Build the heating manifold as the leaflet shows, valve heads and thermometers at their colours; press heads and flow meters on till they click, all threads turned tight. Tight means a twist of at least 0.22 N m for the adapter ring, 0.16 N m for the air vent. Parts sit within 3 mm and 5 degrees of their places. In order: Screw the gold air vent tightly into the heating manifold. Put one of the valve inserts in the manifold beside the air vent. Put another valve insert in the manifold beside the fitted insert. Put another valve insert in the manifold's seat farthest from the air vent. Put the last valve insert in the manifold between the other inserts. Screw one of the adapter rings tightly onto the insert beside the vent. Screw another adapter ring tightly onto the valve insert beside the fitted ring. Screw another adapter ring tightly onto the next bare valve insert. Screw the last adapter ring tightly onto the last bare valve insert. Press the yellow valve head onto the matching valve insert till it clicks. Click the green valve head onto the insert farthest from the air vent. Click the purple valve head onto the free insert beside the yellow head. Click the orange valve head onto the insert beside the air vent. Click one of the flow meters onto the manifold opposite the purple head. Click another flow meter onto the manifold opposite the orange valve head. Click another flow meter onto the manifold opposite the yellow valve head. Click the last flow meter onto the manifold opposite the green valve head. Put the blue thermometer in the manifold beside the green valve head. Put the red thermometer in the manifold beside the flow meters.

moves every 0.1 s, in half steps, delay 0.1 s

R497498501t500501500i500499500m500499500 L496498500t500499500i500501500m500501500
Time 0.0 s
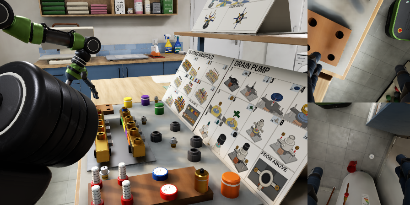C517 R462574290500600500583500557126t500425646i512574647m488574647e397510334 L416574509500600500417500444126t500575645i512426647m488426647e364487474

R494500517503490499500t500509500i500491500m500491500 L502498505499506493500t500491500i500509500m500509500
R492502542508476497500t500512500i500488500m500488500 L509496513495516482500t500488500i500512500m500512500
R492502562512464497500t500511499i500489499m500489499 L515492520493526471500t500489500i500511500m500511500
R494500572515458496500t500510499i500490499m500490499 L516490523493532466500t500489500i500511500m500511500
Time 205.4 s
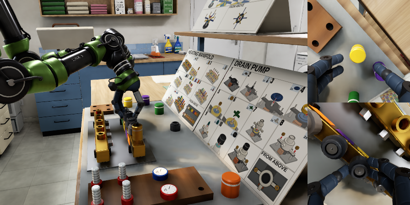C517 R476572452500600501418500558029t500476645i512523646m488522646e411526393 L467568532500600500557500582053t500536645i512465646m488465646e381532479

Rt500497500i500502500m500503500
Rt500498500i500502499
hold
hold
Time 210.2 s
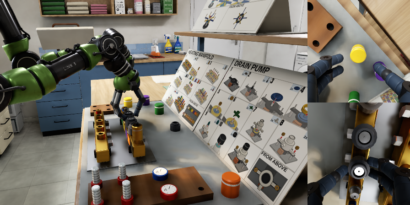C517 R476572452500600500409500459033t500473645i512523647m488523647e404531380 L466568532500600500557500582053t500536645i512465646m488465646e381532479

R500498498500640500500t500522492i500483494m500482494
R500498498500644498500t500521492m500483494
R498496498500638498500t500516495i500487496m500486496
R498496498498598498500t500505499i500496499m500495499
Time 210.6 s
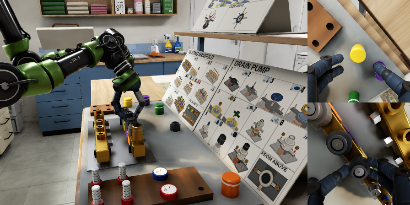C517 R476572452499600501406499535028t500476644i512521646m488522646e408529387 L467568532500600500557500582053t500536645i512465646m488465646e381532479

R500496498498546498500t500499500i500501500m500501500
R500498498498472500500t500498500i500502500m500502500
R500498498500414500500t500497500i500503500m500503500
R500498498500376500500
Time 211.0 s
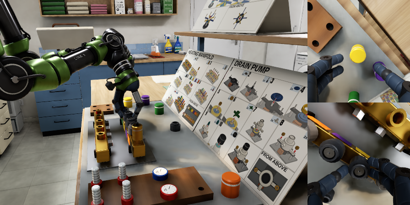C517 R476572452499600500410499545034t500473645i512524647m488524647e410528390 L466568532500600500557500582053t500536645i512465646m488465646e381532479

R498498498500362498500
R498498500502360498500t500501500i500502500m500502500
R500498500502366498500t500503501i500496500m500495500
R500498500502406498500t500504501
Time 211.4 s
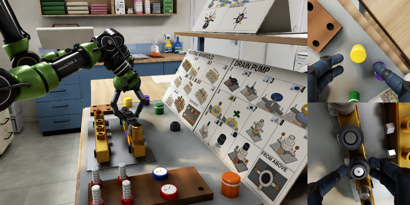C517 R476572452499600499403499476036t500473645i512526646m488526647e406530383 L466568532500600500557500582053t500536645i512465646m488465646e381532479

R500498498502458498500t500498500i500495500
R500498498502530498500t500501500i500499500m500499500
R500500498502588500500t500509497i500493498m500493498
R500500498502624500500t500519494i500487496m500487496
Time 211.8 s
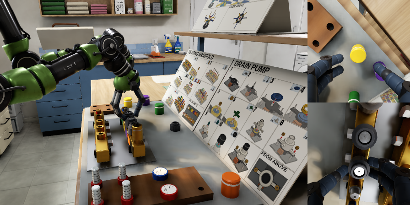C517 R476572452500600500409500459032t500474646i512523647m488523647e404531380 L466568532500600500557500582053t500536645i512465646m488465646e381532479

R500498498500640500500t500523491i500483494m500482493
R498498496500644498500
R498498496498636498500t500516495i500487496m500486496
R498496496498596498500t500505499i500496499m500496499
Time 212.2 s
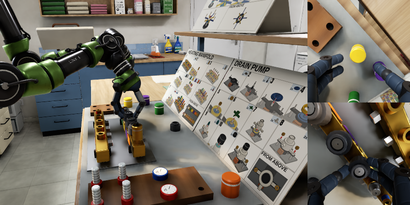C517 R476572452499600501406499535028t500477644i512522646m488522646e408529387 L467568532500600500557500582053t500536645i512465646m488465646e381532479

R498496496498544500500t500499500i500501500m500501500
R498498498498472500500t500498500i500502500m500502500
R500498498500414500500t500497500i500503500m500503500
R498500498500376500500
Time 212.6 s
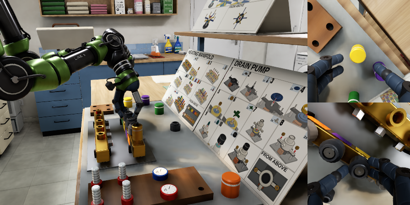C517 R476572452500600500415500552033t500474645i512524647m488524647e411527392 L467568532500600500557500582053t500536645i512465646m488465646e381532479

R498498498500362500500t500498500
R498498500500358498500
R500498500502364498500t500499501i500496500m500495500
R502498500502404496500i500495500
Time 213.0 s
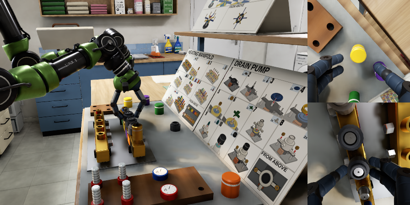C517 R476572452499600499403499476037t500472645i512526647m488526647e406530383 L466568532500600500557500582053t500536645i512465646m488465646e381532479

R502498500504458498500i500495500m500494500
R500498498502530498500i500498500m500499500
R498498498502588500500t500506498i500496498m500495498
R500498498500626500500t500514496i500490497m500489496
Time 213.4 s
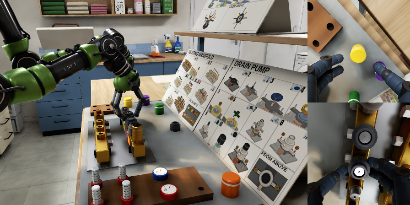C517 R476572452500600500409500458034t500472646i512523647m488523647e404531380 L466568532500600500557500582053t500536645i512465646m488465646e381532479

R500498498500640498500t500521493i500485495m500483494
R500496498500644498500t500521492i500484495m500482494
R500496498500638498500t500515495i500488496m500487496
R500496496500600498500t500505499i500496499m500496499
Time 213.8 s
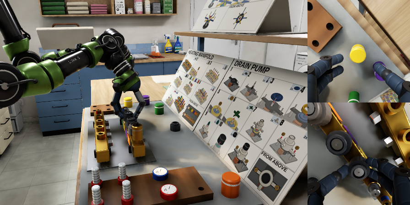C517 R476573452499600501410499543029t500476644i512521646m488521646e409528390 L467568532500600500557500582053t500536645i512465646m488465646e381532479

Rt500498500i500501500m500501500
Rt500497500i500502500m500502500
Rt500497500i500502500m500502500
hold
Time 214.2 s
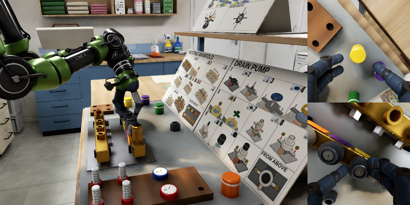C517 R476572452500600500422500563035t500472645i512524646m488525647e411526393 L466568532500600500557500582053t500536645i512465646m488465646e381532479

Rt500501500
Rt500501500
Rm500500499
R498498500500474500500
R498498500500430500500i500499499
R498500500500390500500
